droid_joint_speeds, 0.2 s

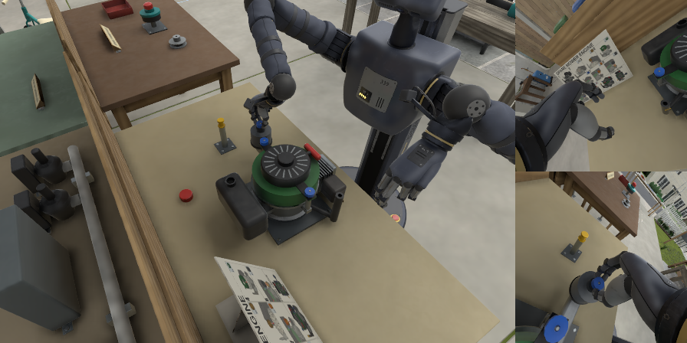R joints 129 25 -124 109 110 -102 164, 449 -198 943, 0 0 -100, -11 -99 0, 22, tips 14 28 124, 25 65 126, 6 65 125, -10 43 56, -22 42 51. L joints 110 71 -73 119 86 -93 47, 460 299 1072, 0 0 -100, -100 1 0, 63, tips 15 -8 124, 24 -85 125, 6 -85 125, -10 -40 66, -21 -39 60. Torso joints 570. Base. Camera 932 451 1639, -37 -53 -76, -78 62 -4

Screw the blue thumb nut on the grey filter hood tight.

[0.00, 0.00, 0.00, 0.00, 0.00, -0.01, 0.00, 0.71, 0.003, -0.017, 0.000, -0.004, 0.020, 0.000, 0.000, 0.015, 0.000, 0.000, 0.000, 0.000, 0.000, 0.000, 0.000, 0.00, -0.01, 0.00, 0.00, 0.00, 0.00, 0.01, 0.35, 0.000, 0.000, 0.000, 0.000, 0.000, 0.000, 0.000, 0.000, 0.000, 0.000, 0.000, 0.000, 0.000, 0.000, 0.000, 0.000, 0.000, 0.000, 0.00]
